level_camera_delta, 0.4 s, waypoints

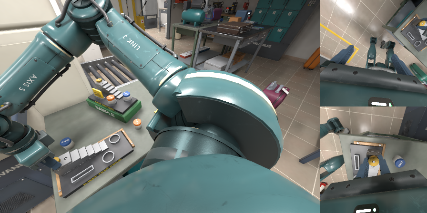R -341 385 149, 0 100 1, -85 -1 53, 28. L -325 174 -124, 0 100 0, 42 0 91, 110. Base. Head -65 43. Camera 471, 0 69 73, 100 0 0

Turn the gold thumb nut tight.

R498500501500493501512 L500500500 B500500500
